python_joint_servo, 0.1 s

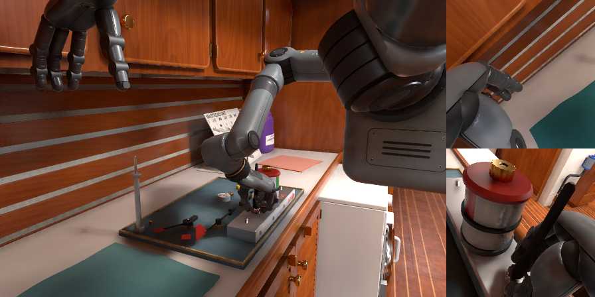R joints 91 35 -106 115 105 -94 -122, 380 -122 66, 17 -26 -95, -76 -64 4, 24, tips 17 26 123, 25 67 125, 6 66 124, -13 40 65. L joints 60 139 -39 142 114 -53 35, 428 334 397, 0 0 -100, -100 0 0, 96, tips 17 13 122, 29 -106 123, 6 -107 125, -18 -107 121. Torso joints 767. Base. Camera 48 630 390, 49 -85 -20, -87 -50 -1
right.servo_j([1.584, 0.617, -1.844, 2.012, 1.841, -1.649, -2.122])
right.gripper.move(0.024)
right.move_thumb(0.017, 0.026, 0.123)
right.move_index(0.025, 0.067, 0.125)
right.move_middle(0.006, 0.066, 0.124)
right.move_ring(-0.013, 0.040, 0.065)
left.servo_j([1.051, 2.422, -0.679, 2.471, 1.987, -0.918, 0.611])
left.gripper.move(0.096)
left.move_thumb(0.017, 0.013, 0.122)
left.move_index(0.029, -0.106, 0.123)
left.move_middle(0.006, -0.107, 0.125)
left.move_ring(-0.018, -0.107, 0.121)
torso.move(0.767)
base.move(0.000, 0.000, 0.000)

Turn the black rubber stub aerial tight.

right.servo_j([1.622, 0.595, -1.900, 2.121, 1.696, -1.666, -2.241])
right.gripper.move(0.004)
right.move_thumb(0.019, 0.051, 0.115)
right.move_index(0.024, 0.055, 0.121)
right.move_middle(0.006, 0.056, 0.120)
right.move_ring(-0.013, 0.040, 0.064)
left.servo_j([1.053, 2.422, -0.675, 2.470, 1.990, -0.922, 0.612])
torso.move(0.765)
